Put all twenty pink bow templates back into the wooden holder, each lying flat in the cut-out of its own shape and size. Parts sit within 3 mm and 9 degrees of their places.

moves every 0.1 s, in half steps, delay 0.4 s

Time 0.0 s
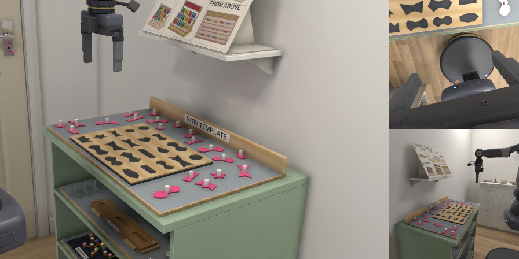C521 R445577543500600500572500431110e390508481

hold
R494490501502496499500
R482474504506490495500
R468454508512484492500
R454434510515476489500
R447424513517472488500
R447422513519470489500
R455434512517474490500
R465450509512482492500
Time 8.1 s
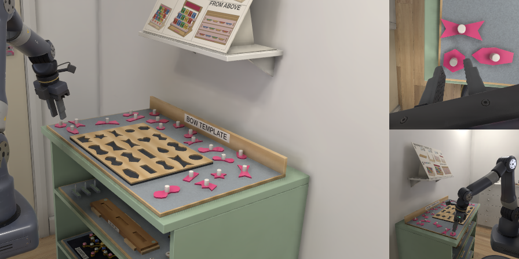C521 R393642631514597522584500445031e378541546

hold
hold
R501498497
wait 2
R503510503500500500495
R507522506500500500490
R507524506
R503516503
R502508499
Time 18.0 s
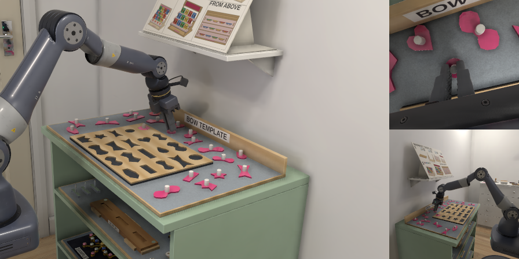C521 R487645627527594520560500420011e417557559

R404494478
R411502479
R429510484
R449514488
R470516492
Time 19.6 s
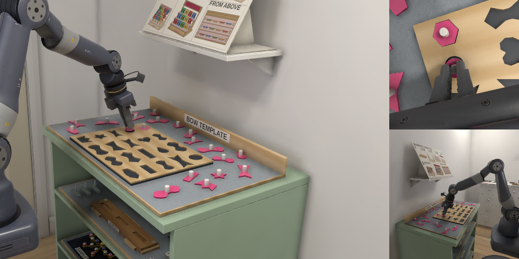C521 R454644621527594520560500420011e397545549

R498498496
hold
R501502497
R502506499
hold
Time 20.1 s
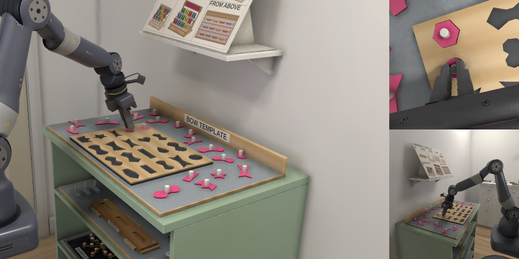C521 R454645621527594520560500420011e398545549

hold
R499500498
hold
hold
hold
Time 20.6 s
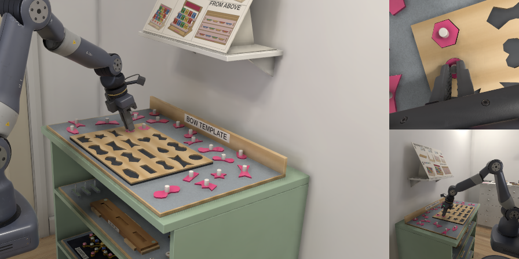C521 R454645621527594520560500420011e398545550

R499500498500500500511
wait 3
R500490500500500500504
R500476500
R504470509504500498504
R509474529505500496500
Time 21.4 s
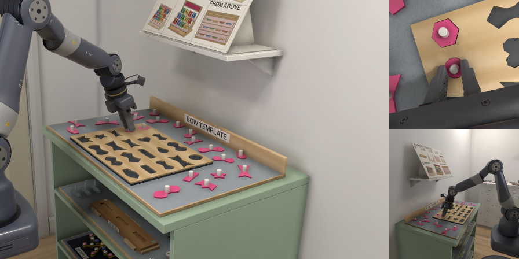C521 R454646621527594520560500420022e398545550

R516484554504500494500
R522492578504500494500
R526496591504500494500
R526498596506500493500
R528500595506500493500
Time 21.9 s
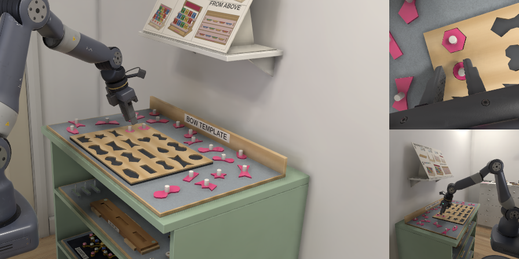C521 R456640628530593523560500420030e398546552

R527498593506500493500
R526498591506500493500
R524500586506500493500
R522502572506500495500
R516504554506500495500
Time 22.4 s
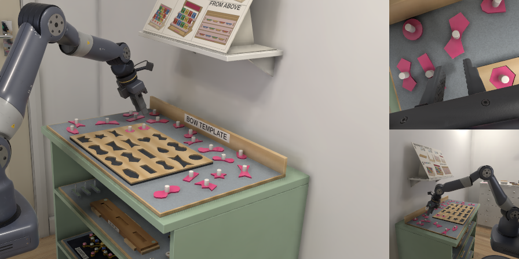C521 R463640654535590526560500420030e404558569

R509504535
R505504520503500497500
R503500507
hold
R501498497
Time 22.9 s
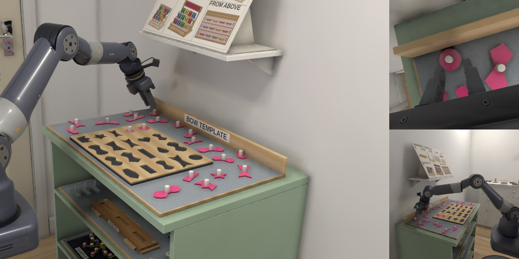C521 R468641673539587529560500420030e408571581

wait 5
R500496496
hold
hold
hold
R505510502500500500496
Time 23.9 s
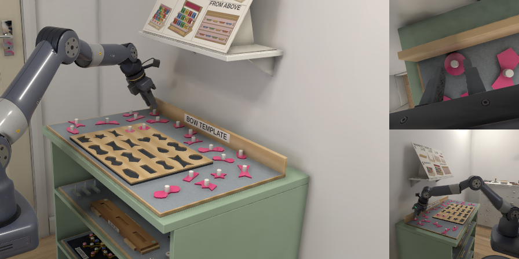C521 R469641673540587530560500420030e408572582

R510524508500500500490
R510524507
R505514502
R502506499
R501502497
hold
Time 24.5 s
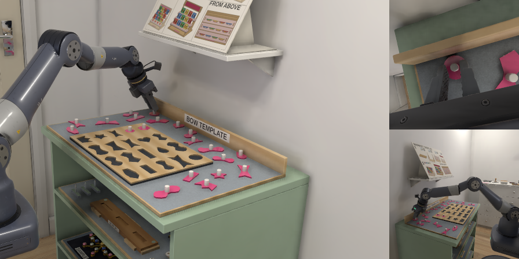C521 R470646675540587530560500420020e409575584

R499498498500500500487
hold
hold
R500496496
R500494496
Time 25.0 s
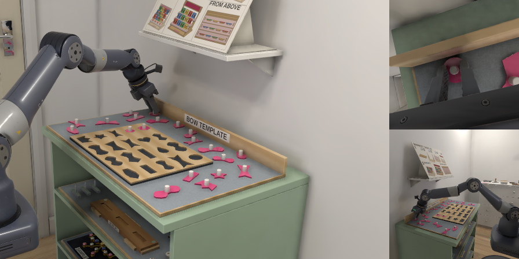C521 R471647675540587529560500420012e410576584

R500484496
R502472490
R510466469
R519466445
R528474421
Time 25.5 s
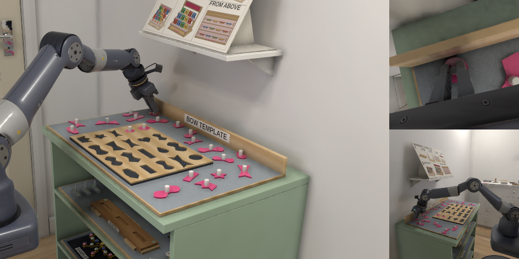C521 R471645675540587529560500420011e410576584

R534484401
R537492393
R537494393500500500500
R537496393
R537498393
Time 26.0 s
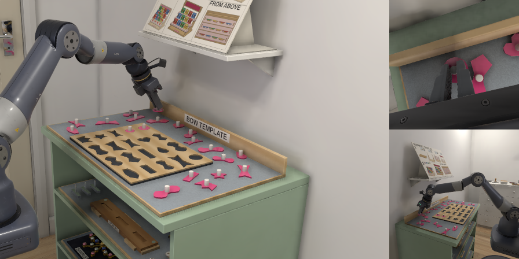C521 R477639658540587530560500420011e410563572

R537500393
R537498393
R537498393
R537498393
R537498393
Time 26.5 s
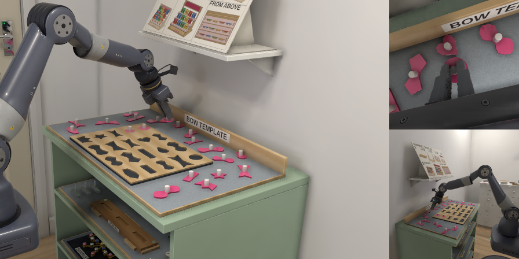C521 R488638626540587530560500420011e411552555

R537498393
R536498396
R538498395
R535502403
R531504409
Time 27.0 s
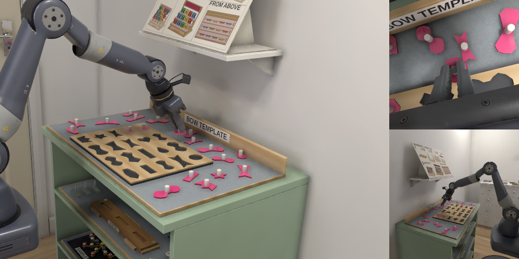C521 R497638600540587530560500420011e412547541

R524508428
R517514446
R511518466
R506514484
R502508495
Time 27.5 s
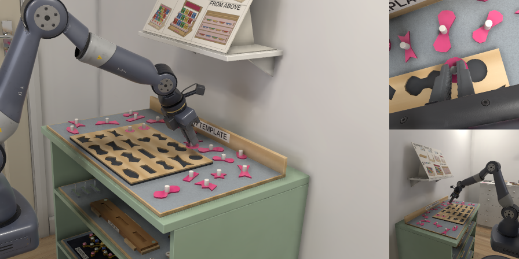C521 R507640574540587530560500420011e415546532

R499502498
hold
hold
hold
hold
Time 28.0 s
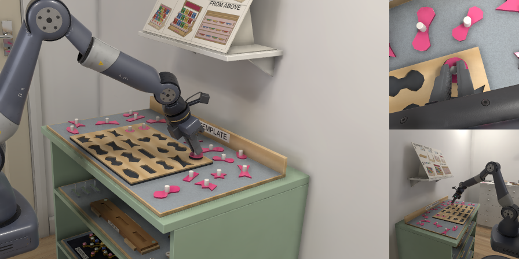C521 R508642571540587530560500420011e417547530

R498500501
R499500503
R498500501
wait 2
R498504501
R498510501
R499508503
R500504504
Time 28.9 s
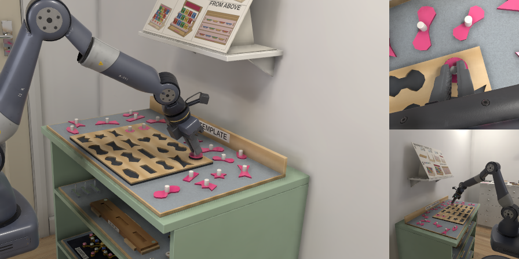C521 R508643571540587530560500420011e417547531

R498500501
hold
hold
R501500497
R501504497
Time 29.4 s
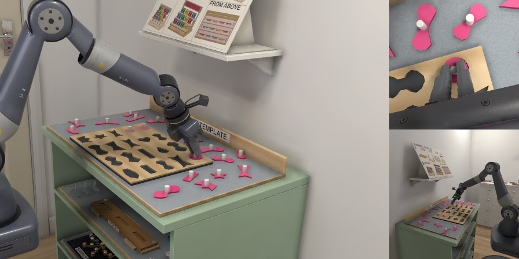C521 R508645572540587530560500420011e418547531

R498506501
hold
hold
R499500498
hold
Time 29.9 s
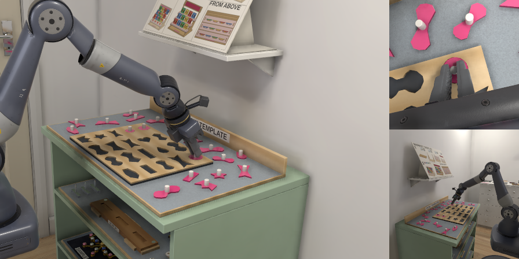C521 R508645572540587530560500420011e418548531

R499500498500500500511
hold
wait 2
R500496500500500500504
R500488500
R497478499500500500504
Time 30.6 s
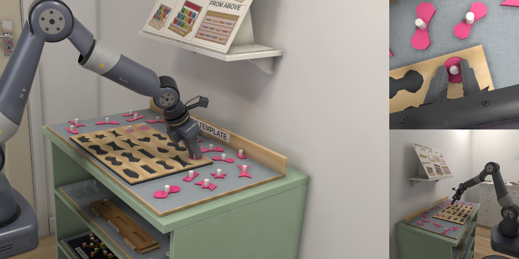C521 R508645572540587530560500420022e418548531

R497472499
R506474499
R547486501497500503500
R584496501494500507500
R587504502495500509500
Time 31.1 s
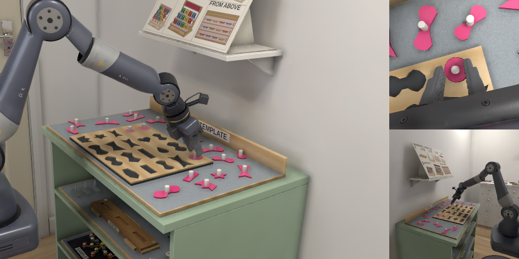C521 R508642572540587530560500420030e416547531

R569504502496500506500
R538506500497500503500
R515506500496500502500
R502502499
hold
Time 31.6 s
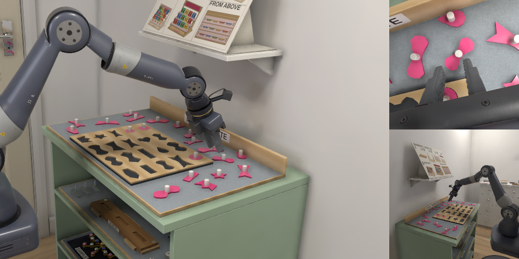C521 R525640572535590527560501420030e430556534

hold
hold
R502512504500500500496
R502526505500500500490
R502526505
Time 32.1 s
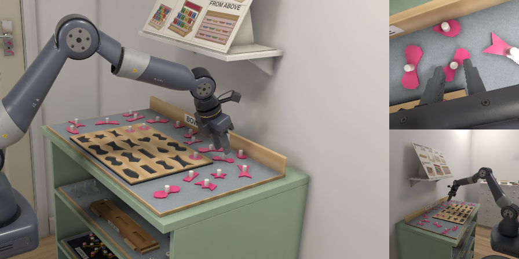C521 R527641572534591525560500420030e432558534

R503516503
R501506502
hold
R497498499502500499487
hold
R499498498500500500500
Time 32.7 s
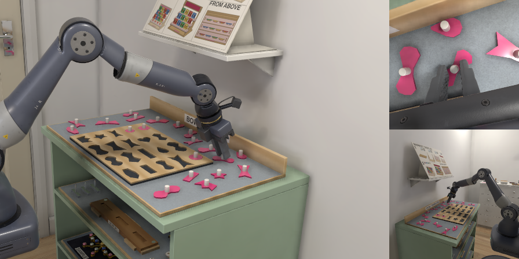C521 R528647574534591525560500420020e435560536

hold
hold
R497486497500504500500
R491472495500508500500
R473466488500518500500
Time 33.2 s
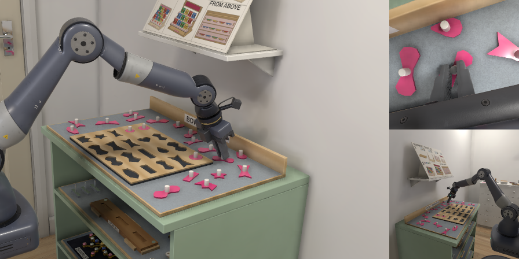C521 R528647574534591525560500420011e434560535

R452468478500526500500
R428472467500530500500
R411482459500532500500
R405492455500532500500
R405498455501532502500
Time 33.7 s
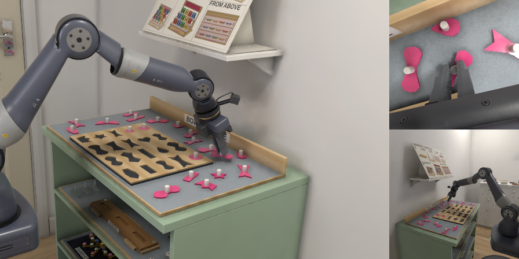C521 R523641571537591521549500413011e427554534

R411502459499532503500
R420504464498530501500
R436510470500526500500
R452514478501522502500
R469516485501518502500
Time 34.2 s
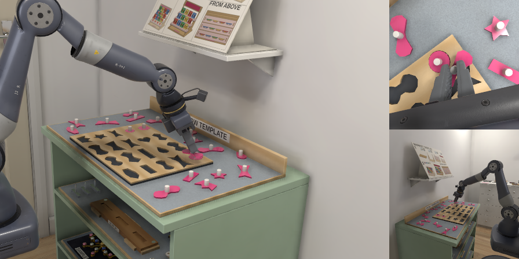C521 R500639561541590511524500403011e406542529

R485514491500510500500
R494510496500504500500
hold
hold
R500504500
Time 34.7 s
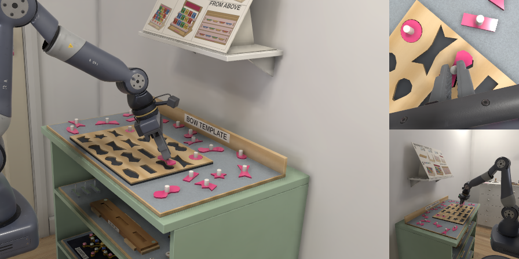C521 R486642554543590501502500400011e399539527

R499510503
R502510504
R502504504
R499500503
hold
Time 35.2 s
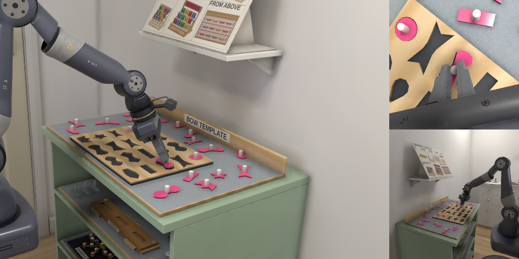C521 R486644554542591501502500400011e400540527

R499500498
R500500496
R501504497
R500506500
hold
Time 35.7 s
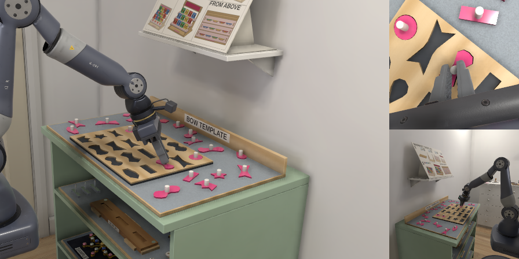C521 R486645555542591501502500400011e400540528

hold
R498502501498500501511
hold
hold
hold
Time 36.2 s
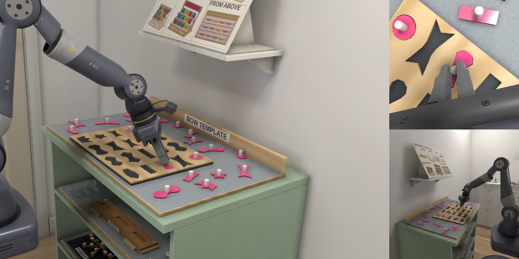C521 R486645555543590501502500400011e401540528

R501496497502500499504
R499484498501500502500
R503474497499502507504
R519474485500504520500
R537480470501504530500
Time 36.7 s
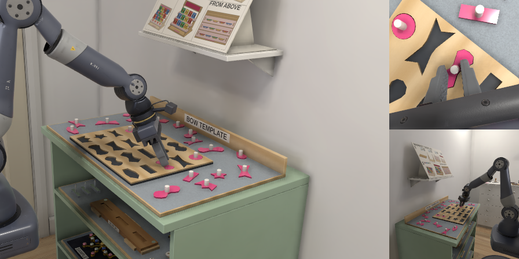C521 R486645555542591501502500400026e401540528

R554490455501506537500
R563498450501506537500
R557506452501506532500
R541510464501504526500
R523510478499504518500
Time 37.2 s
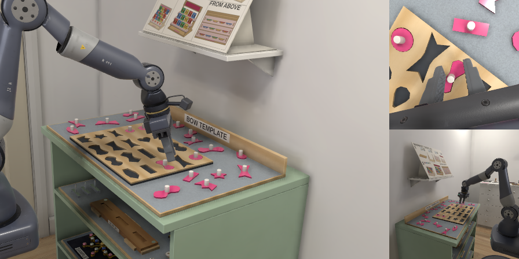C521 R495640548519598500498500400030e410543527

R512508488500502511500
R505504496500500504500
hold
hold
hold
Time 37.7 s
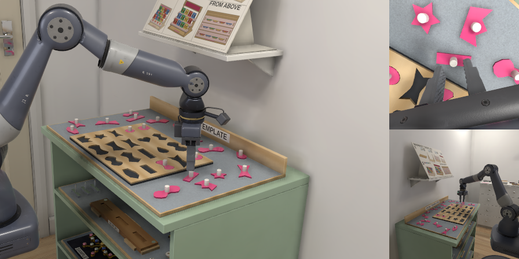C521 R504642541500600501495501400030e427552526

R496512502500500500496
R495524504500500500490
R497524503
R498516501
R500508500
hold
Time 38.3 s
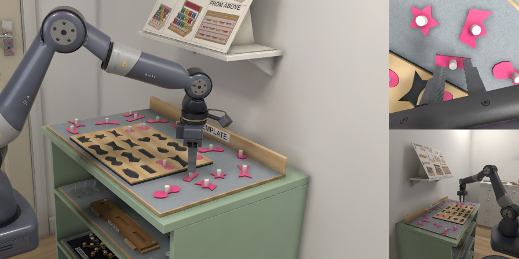C521 R504645541500600500495500400020e428553527

hold
R497498499500500500487
hold
hold
hold
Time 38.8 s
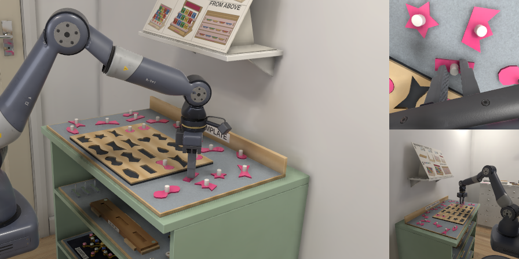C521 R504648542500600500495500400020e429554527

hold
R497486499500498500500
R496472500500492500500
R489466500499480498500
R481470502500470500500
R471476504500466500500
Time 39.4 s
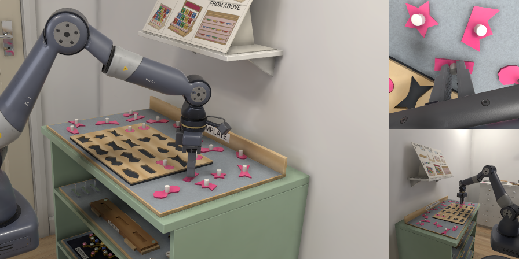C521 R504647541499600500495500400011e428553527

R465484505500464500500
R461492507500464500500
R463498506500466500500
R463498506500466500500
R460498505500464500500
